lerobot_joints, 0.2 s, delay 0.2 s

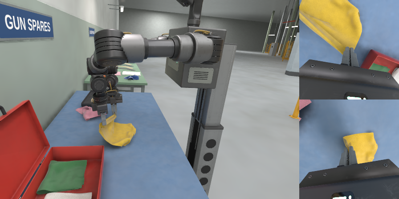R joints 83 18 -114 100 -61 -4 80, 443 -119 882, -11 9 -99, -99 0 11, 4. L joints 89 18 -113 96 -64 4 -2, 485 120 935, -11 -9 -99, -18 98 -7, 2. Torso joints 841. Base. Camera 399 973 1351, -15 -94 -32, -99 13 7
{"right_j1.pos": 82.5, "right_j2.pos": 18.1, "right_j3.pos": -113.9, "right_j4.pos": 99.7, "right_j5.pos": -61.3, "right_j6.pos": -4.4, "right_j7.pos": 80.3, "right_grip.pos": 3, "left_j1.pos": 89.3, "left_j2.pos": 17.6, "left_j3.pos": -112.7, "left_j4.pos": 95.9, "left_j5.pos": -63.7, "left_j6.pos": 4.3, "left_j7.pos": -1.9, "left_grip.pos": 1, "t1.pos": 840.6, "forward.pos": 0.0, "left.pos": 0.0, "turn_left.pos": 0.0}

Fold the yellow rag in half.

{"right_j1.pos": 79.8, "right_j2.pos": 16.0, "right_j3.pos": -115.1, "right_j4.pos": 89.4, "right_j5.pos": -59.0, "right_j6.pos": -2.3, "right_j7.pos": 73.1, "right_grip.pos": 0, "left_j1.pos": 85.6, "left_j2.pos": 13.7, "left_j3.pos": -115.2, "left_j4.pos": 81.6, "left_j5.pos": -61.0, "left_j6.pos": 6.7, "left_j7.pos": -10.9, "left_grip.pos": 0, "t1.pos": 840.6, "forward.pos": 0.0, "left.pos": 0.0, "turn_left.pos": 0.0}
